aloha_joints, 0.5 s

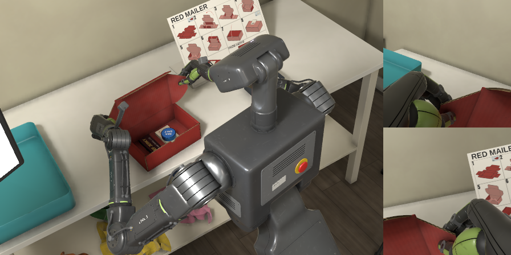R joints 35 39 -36 114 17 -59 96, 583 -149 181, 48 61 -63, 84 -52 14, 0, tips 15 41 124, 20 54 126, 4 53 124, -12 50 122, -27 51 109. L joints 29 31 -25 112 18 -60 83, 590 152 180, 48 -61 -63, -85 -50 -15, 0, tips 15 -42 124, 22 -55 125, 4 -54 125, -13 -52 122, -28 -51 110. Torso joints 415. Base. Camera -654 700 1391, 59 -41 -69, -64 -76 -9
[0.509, 0.549, -0.445, 1.948, 0.316, -1.043, 1.447, 0.00, 0.015, -0.042, 0.124, 0.022, -0.055, 0.125, 0.004, -0.054, 0.125, -0.013, -0.052, 0.122, -0.028, -0.051, 0.110, 0.604, 0.686, -0.628, 1.982, 0.300, -1.031, 1.668, 0.00, 0.015, 0.041, 0.124, 0.020, 0.054, 0.126, 0.004, 0.053, 0.124, -0.012, 0.050, 0.122, -0.027, 0.051, 0.109, 0.415, 0.000, 0.000, 0.000]

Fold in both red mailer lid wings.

[0.538, 0.194, -0.636, 1.961, -0.458, -1.605, 1.840, 0.00, 0.016, -0.057, 0.118, 0.021, -0.047, 0.122, 0.004, -0.050, 0.123, -0.012, -0.048, 0.120, -0.028, -0.051, 0.110, 0.634, 0.294, -0.780, 1.972, -0.377, -1.698, 1.981, 0.00, 0.016, 0.055, 0.118, 0.020, 0.044, 0.122, 0.004, 0.049, 0.122, -0.012, 0.046, 0.120, -0.027, 0.051, 0.109, 0.415, 0.000, 0.000, 0.000]
